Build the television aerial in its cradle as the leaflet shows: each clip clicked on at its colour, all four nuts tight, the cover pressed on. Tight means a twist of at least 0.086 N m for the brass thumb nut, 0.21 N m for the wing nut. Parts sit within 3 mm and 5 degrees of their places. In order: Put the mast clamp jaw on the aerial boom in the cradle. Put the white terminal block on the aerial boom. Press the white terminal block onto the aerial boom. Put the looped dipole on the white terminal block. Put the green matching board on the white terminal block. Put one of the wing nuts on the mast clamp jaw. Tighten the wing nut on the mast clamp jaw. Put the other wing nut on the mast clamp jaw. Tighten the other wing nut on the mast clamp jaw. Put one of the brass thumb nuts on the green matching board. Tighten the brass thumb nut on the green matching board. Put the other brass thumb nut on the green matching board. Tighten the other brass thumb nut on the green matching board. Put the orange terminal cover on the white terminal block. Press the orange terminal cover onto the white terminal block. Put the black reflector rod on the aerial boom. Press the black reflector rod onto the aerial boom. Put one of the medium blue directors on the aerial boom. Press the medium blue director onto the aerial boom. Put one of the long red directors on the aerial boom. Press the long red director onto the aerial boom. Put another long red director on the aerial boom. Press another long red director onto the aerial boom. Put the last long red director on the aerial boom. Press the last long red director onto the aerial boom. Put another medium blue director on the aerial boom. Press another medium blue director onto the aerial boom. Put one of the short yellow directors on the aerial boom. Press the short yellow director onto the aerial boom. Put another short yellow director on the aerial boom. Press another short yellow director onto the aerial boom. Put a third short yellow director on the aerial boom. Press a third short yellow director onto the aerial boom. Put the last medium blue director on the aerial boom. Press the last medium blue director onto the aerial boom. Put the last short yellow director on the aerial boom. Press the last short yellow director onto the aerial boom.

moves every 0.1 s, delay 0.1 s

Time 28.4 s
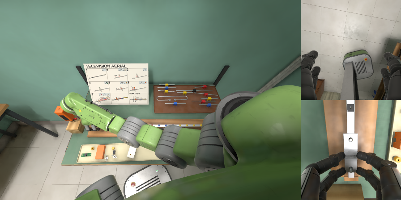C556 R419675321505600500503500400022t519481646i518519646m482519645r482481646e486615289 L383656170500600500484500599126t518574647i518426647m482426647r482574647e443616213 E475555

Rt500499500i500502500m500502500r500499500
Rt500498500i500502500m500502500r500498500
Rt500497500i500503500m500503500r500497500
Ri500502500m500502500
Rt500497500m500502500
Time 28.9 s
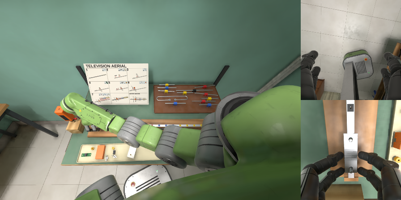C556 R419675321506600500503500400030t519477646i518523646m482523646r482477646e486615289 L383656170500600500484500599126t518574647i518426647m482426647r482574647e444616213 E475555

Ri500501500r500498500
Ri500501501m500502501r500499501
Rr500499501
Ri500501501
Rt500499500i500501500
hold
hold
hold
R502499499
hold
R502499499
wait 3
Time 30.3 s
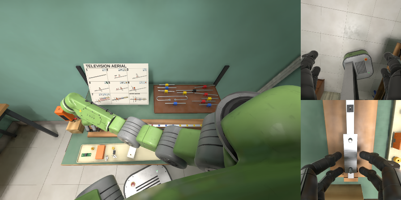C556 R419675321506600500503500400034t519475646i518525647m482525647r482475647e486615289 L383656170500600500484500599126t518574647i518426647m482426647r482574647e444615213 E475555

R504488498500499500500t500494500i500506500m500506500r500494500
R508478495500496500500t500491500i500509500m500509500r500491500
R522474486500486501500
R538478476499476501500r500495500
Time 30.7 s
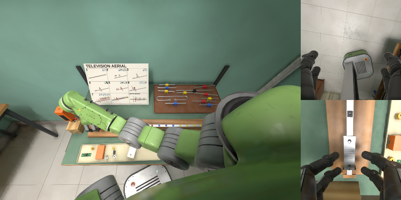C556 R424668318505600501512500401049t519467646i518532647m482532647r482468647e491616287 L383656170500600500484500599126t518574647i518426647m482426647r482574647e444615213 E475555

R549488469498469500500
R554497466498465500500
R555503465499464500500
R555505465499464500500
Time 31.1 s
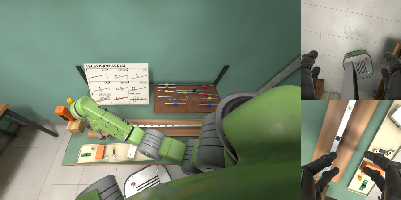C556 R444665305502600501557500418052t519466646i518534647m482534647r482467647e512622276 L383656170500600500484500599126t518574647i518426647m482426647r482574647e443615213 E475555

R555505465499463499500
R555505465499463499500
R553507466499465499500
R548510469499469500500
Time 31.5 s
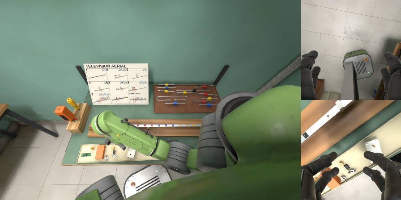C555 R466667291500600501590501457052t519466646i518534647m482534647r482467647e537624266 L383656170500600500484500599126t518574647i518426647m482426647r482574647e443616213 E475555

R534514478499478500500
R520516488499487499500
R508511495
hold
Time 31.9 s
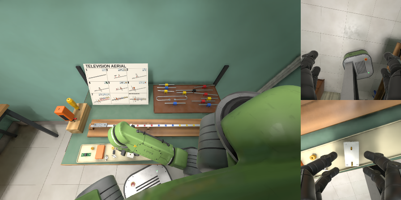C555 R476673285500600501597500478052t519466646i518534647m482534647r482467647e548626262 L383656170500600500484500599126t518574647i518426647m482426647r482574647e442616213 E475555

R501501500
hold
R502501500
R501507500500499500500
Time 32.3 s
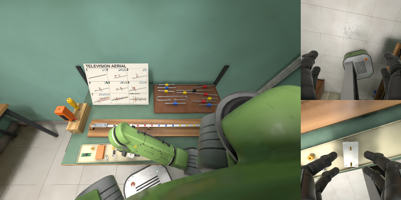C555 R476673285500600500597500478052t519466646i518534647m482534647r482467647e548626262 L383656170500600500484500599126t518574647i518426647m482426647r482574647e443616213 E475555

R501513500
R501517501e503503499 Le500501500
R501518501
R501516500
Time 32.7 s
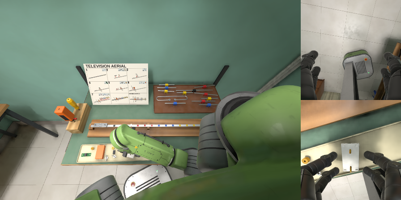C555 R476680285501600500598499479052t519466646i518534647m482534647r482467647e549628262 L383656170500600500484500599126t518574647i518426647m482426647r482574647e443616213 E475555

R501513500
R501508500
hold
hold
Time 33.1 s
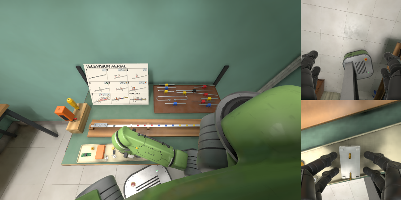C555 R476684285500600500598500478052t519466646i518534647m482534647r482466647e549629262 L383656170500600500484500599126t518574647i518426647m482426647r482574647e443616213 E475555

hold
hold
hold
R500500501
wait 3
Rt500505500i500495500m500495500r500505500
Rt500510500
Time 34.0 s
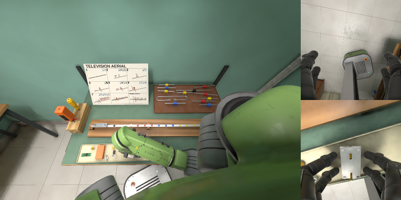C555 R476684285500600500598500478052t519466646i518534647m482534647r482467647e549629262 L383656170500600500484500599126t518574647i518426647m482426647r482574647e443616213 E475555

Rt500506500i500495500m500495500r500505500
Rt500504500i500495500m500495500r500505500
Rt500503500i500495500m500495500r500505500
Rt500502500i500496499m500496499r500504499
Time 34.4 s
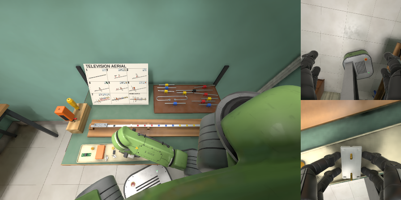C555 R476684285500600500598500478039t519474646i518528647m482528647r482473647e549629262 L383656170500600500484500599126t518574647i518426647m482426647r482574647e443616213 E475555

Rt500509497i500487496m500487496r500513496
Rt500515495i500478492m500478492r500522492
Rt500516495i500477492m500477492r500523492
hold
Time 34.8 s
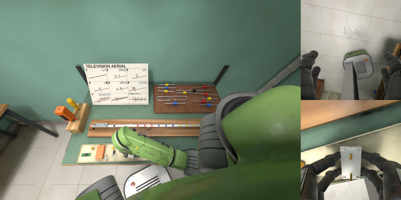C555 R476684285500600500598500478035t519475646i518526646m482525646r482475646e549629262 L383656170500600500484500599126t518574647i518426647m482426647r482574647e443616213 E475555

Rt500515495
Rm500479493
Ri500479493r500521493
R500495502500499500500
R499486505
R496478516500497500500
R491474532500494500500
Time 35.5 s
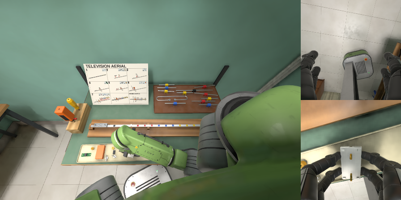C555 R476680287500600500598500480034t519476646i518526646m482525646r482475646e547627262 L383656170500600500484500599126t518574647i518426647m482426647r482574647e443616213 E475555

R486476546500491500500
R483480553500490500500
R483485555500490500500
R484488553501490500500
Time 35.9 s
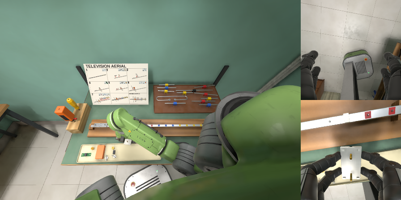C555 R470672303500600500600500491034t519476646i518526646m482525646r482475646e536624267 L383656170500600500484500599126t518574647i518426647m482426647r482574647e443616213 E475555

R487496543501491500500
R492505528501494500500
R497509513
R500505504
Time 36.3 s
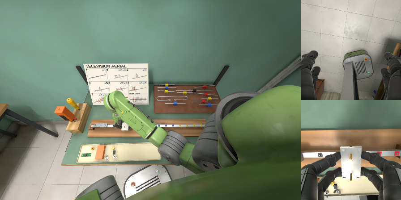C556 R464671321501600499600499503034t519476646i518526646m482525646r482475646e525621277 L383656170500600500484500599126t518574647i518426647m482426647r482574647e443616213 E475555

R501501500501500501500
hold
hold
hold
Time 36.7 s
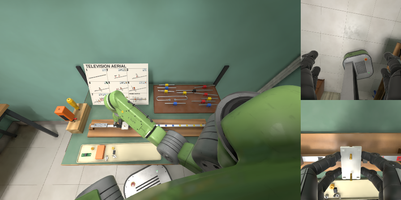C556 R464671322500600500600500504034t519476646i518526646m482525646r482475646e525621277 L383656170500600500484500599126t518574647i518426647m482426647r482574647e443616213 E475555

hold
R501502499
R501504498
R501504498
R501504499
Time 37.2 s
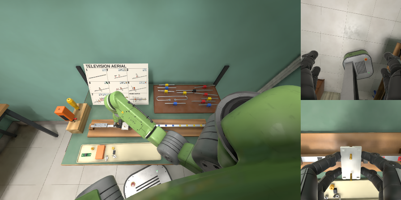C556 R464672322500600500600500503034t519476646i518526646m482525646r482475646e525622277 L383656170500600500484500599126t518574647i518426647m482426647r482574647e443616213 E475555

R501503500
R501502500
R501502500
R501503499
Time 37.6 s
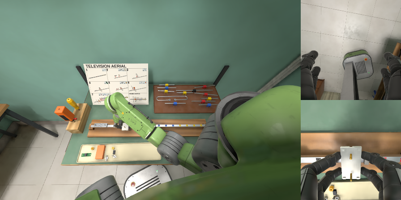C556 R464674322500600500600500504034t519476646i518526646m482525646r482475646e525622276 L383656170500600500484500599126t518574647i518426647m482426647r482574647e443616213 E475555

R501503499
R501504500
R501504500
R501504500
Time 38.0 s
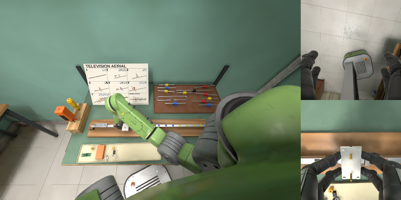C556 R464676322500600500600500503034t519476646i518526646m482525646r482475646e525623276 L383656170500600500484500599126t518574647i518426647m482426647r482574647e443616213 E475555

hold
hold
R502501499t500511497i500484496m500484496r500516496
Rt500504499i500495499m500495499r500505499
Rt500499500i500501500m500501500r500499500
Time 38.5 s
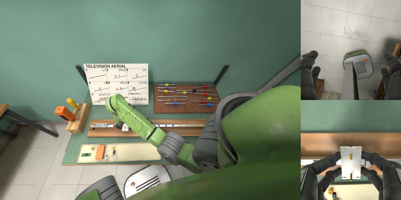C556 R464676322500600500600500504035t519476646i518526646m482526646r482475646e525623276 L383656170500600500484500599126t518574647i518426647m482426647r482574647e443616213 E475555

Rt500499500i500501500m500501500r500499500
Rt500498500i500501500m500501500r500498500
R501501500t500498500i500502500m500502500r500498500
Rt500496500i500504500m500504500r500496500
Rr500497500
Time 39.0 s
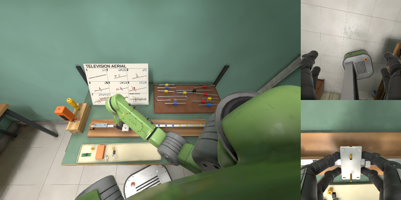C556 R464677321500600500600500504040t519473646i518528646m482528646r482472646e525624276 L383656170500600500484500599126t518574647i518426647m482426647r482574647e443616213 E475555

Rt500497500i500502500
Rr500498500
Rt500499500
R501495500
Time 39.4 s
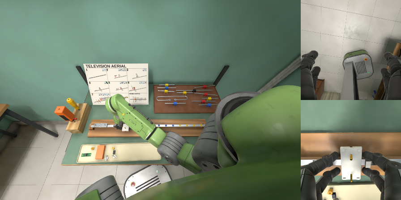C556 R464677321500600500600500504047t519469646i518531646m482531646r482469646e525624276 L383656170500600500484500599126t518574647i518426647m482426647r482574647e443616213 E475555

R501492500
R501490500t500499500
R501491500
R501494499
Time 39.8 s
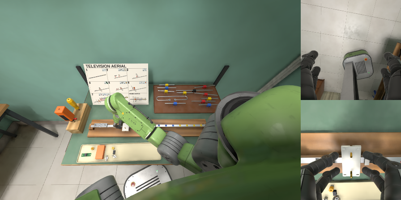C556 R464673322500600500600500504047t519468646i518531646m482531646r482468646e525622276 L383656170500600500484500599126t518574647i518426647m482426647r482574647e443616213 E475555

Rm500501500
R501499500
hold
Rt500502500i500498500m500498500r500502500
Rt500508500i500492500m500492500r500508500
Rt500511500i500489500m500489500r500512500
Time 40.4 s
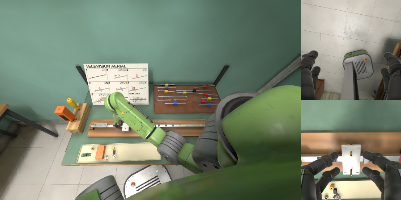C556 R464673321500600500600500504047t519468646i518531646m482532646r482468646e525622276 L383656170500600500484500599126t518574647i518426647m482426647r482574647e443616213 E475555

R502499500t500511500i500489500m500489500r500512500
R502499500500501500500t500501500i500498500m500498500r500502500
Rt500506498i500490497m500490497r500510497
Rt500512496i500481494m500482494r500519493
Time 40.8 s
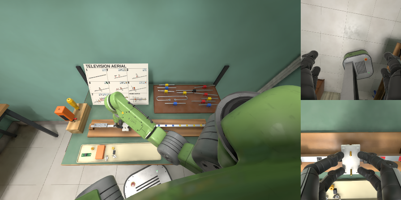C556 R464673322500600500600500503027t519478646i518521646m482522646r482479647e525622277 L383656170500600500484500599126t518574647i518426647m482426647r482574647e443616213 E475555

R501499499t500517494i500476491m500476491r500524490
Rt500497502i500504503m500504503r500496503
Rt500493503i500507504m500507504r500493504
Rt500492505i500512505m500511505r500490505
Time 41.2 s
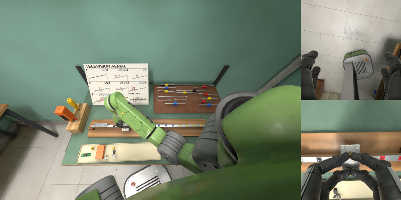C556 R464672321500600500600500503006t519487644i518509644m482510644r482490644e525622276 L383656170500600500484500599126t518574647i518426647m482426647r482574647e443616213 E475555

Rt500498502i500505502m500505502r500495502
R501499500500501500500t500500501m500502501r500498501
hold
hold
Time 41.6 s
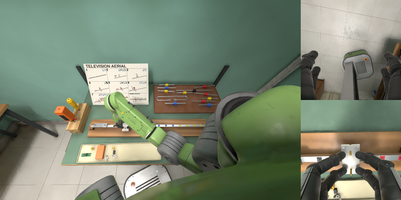C556 R464672321500600500600500502018t519483647i518517647m482517647r482483647e525622277 L383656170500600500484500599126t518574647i518426647m482426647r482574647e443616213 E475555

R502502499
R502504499
R502506499
R502508499500500500500
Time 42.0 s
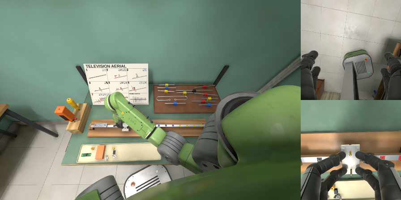C555 R464673322500600500600500502018t519483647i518517647m482517647r482484647e525622277 L383656170500600500484500599126t518574647i518426647m482426647r482574647e443616213 E475555

R502511499t500501500i500499500
R502513499
R502514499
R501500501r500499500
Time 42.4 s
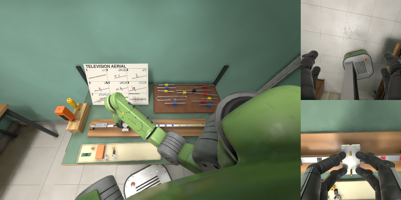C555 R463673322499600501600501502018t519484647i518517647m482517646r482484646e525623277 L383656170500600500484500599126t518574647i518426647m482426647r482574647e442616214 E475555

R501500500
hold
hold
Rt500499500
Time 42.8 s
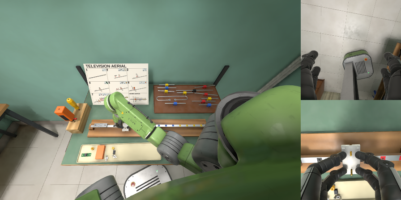C556 R464673321500600500600500502016t519484647i518516647m482517647r482483646e525622276 L383656170500600500484500599126t518574647i518426647m482426647r482574647e443616213 E475555

hold
R502497499t500501500i500499500
R503487500t500506498i500493498m500493498r500507498
R507475503500504500500t500511496i500485494m500485494r500514495
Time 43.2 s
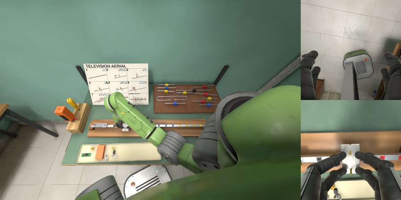C556 R464672321500600500600500502015t519484647i518516647m482516647r482483646e525622276 L383656170500600500484500599126t518574647i518426647m482426647r482574647e443616213 E475555

R518467510500510500500t500514494i500481491m500480491r500519492
R531469519500518500500t500497502i500504502m500503502r500497502
R544485527500525500500
R551501531500530500500
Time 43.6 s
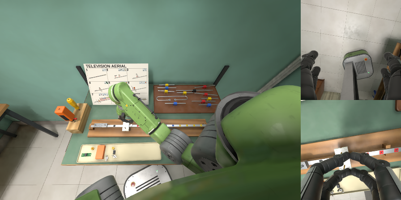C555 R475660329500600501598501478005t519489646i518510645m482510645r482489645e529617277 L383656170500600500484500599126t518574647i518426647m482426647r482574647e443616213 E475555

R554510533500531500500
R554512533500531499500
R553512533500532499500m500501500
R553512533500532499500
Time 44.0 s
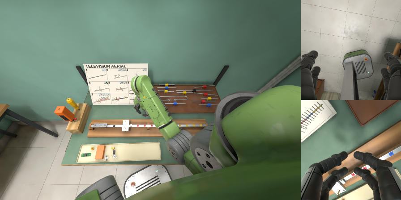C556 R497664343499600500578501437011t519487647i518513647m482513647r482486647e534621278 L383656170500600500484500599126t518574647i518426647m482426647r482574647e443616213 E475555

R554512533501532499500
R554512533501532499500
R553512533501531499500
R552512532501531499500
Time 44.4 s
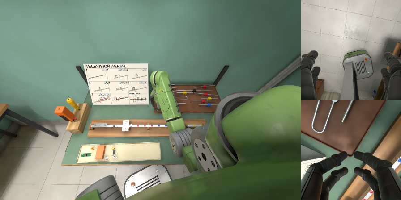C556 R519670357500600500542500409011t519487647i518514647m482514647r482486647e537624284 L383656170500600500484500599126t518574647i518426647m482426647r482574647e443616213 E475555

R551511531501530499500
R544511527501526500500
R531511519501518500500
R519510511500511499500
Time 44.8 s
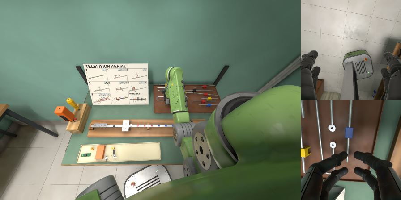C556 R536675368499600500507500400011t519487647i518514647m482514647r482486647e541626292 L383656170500600500484500599126t518574647i518426647m482426647r482574647e443616212 E475555

hold
hold
R500499499501500500500
hold
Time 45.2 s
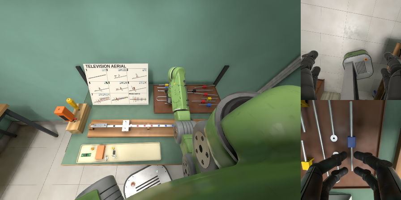C556 R538676369500600500502500400011t519487647i518514647m482514647r482486647e541626293 L383656170500600500484500599126t518574647i518426647m482426647r482574647e443616213 E475555

hold
R501507499
R502513498500501500500
R501515498
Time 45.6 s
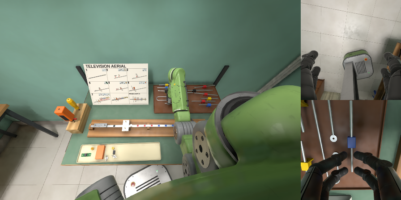C556 R538678369500600500502500400011t519487647i518514647m482514647r482486647e541627293 L383656170500600500484500599126t518574647i518426647m482426647r482574647e443616213 E475555

R501513498
R500508499
hold
hold
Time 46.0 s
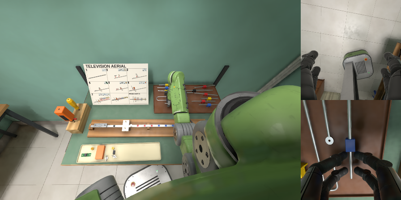C556 R538682369500600500502500400011t519487647i518514647m482514647r482486647e541629292 L383656170500600500484500599126t518574647i518426647m482426647r482574647e443616213 E475555

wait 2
Rt500504500i500497500m500497500r500503500
R501499499t500506500i500495500m500495500r500505500
Ri500495500m500495500r500505500
Rt500506500i500495500m500495500r500505500
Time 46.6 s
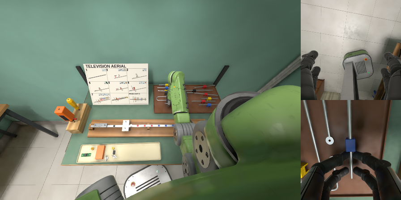C556 R538682369500600500502500400004t519491647i518511647m482510647r482490647e541629292 L383656170500600500484500599126t518574647i518426647m482426647r482574647e443616213 E475555

Rt500501500i500499500m500497500r500505500
Rt500505497i500493497m500494497r500506497
Rt500509495i500486493m500488494r500512494
Rt500513493i500481490m500482491r500516491
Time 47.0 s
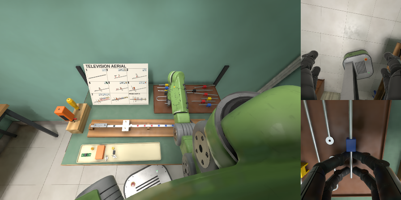C556 R538682369500600500502500400002t519492647i518510647m482509647r482491647e541629292 L383656170500600500484500599126t518574647i518426647m482426647r482574647e443616213 E475555

Rt500512494i500482491m500483492
Ri500483492m500484492
Rr500515493
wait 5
R500499499
hold
hold
R501499499
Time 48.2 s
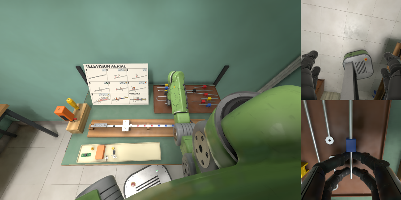C556 R538682368500600500502500400001t519493646i518509646m482509646r482492646e541629292 L383656170500600500484500599126t518574647i518426647m482426647r482574647e443616213 E475555

hold
R501498498
R502491495
R503485490500499500500
R504491485500498500500
R504500484500498500500
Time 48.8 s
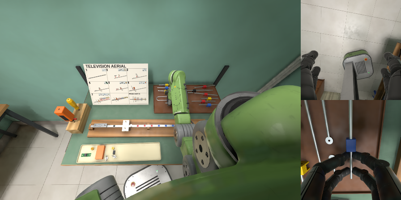C556 R539679366500600500502500400001t519493646i518509646m482509646r482492646e542628290 L383656170500600500484500599126t518574647i518426647m482426647r482574647e443616213 E475555

R503503489
hold
hold
hold
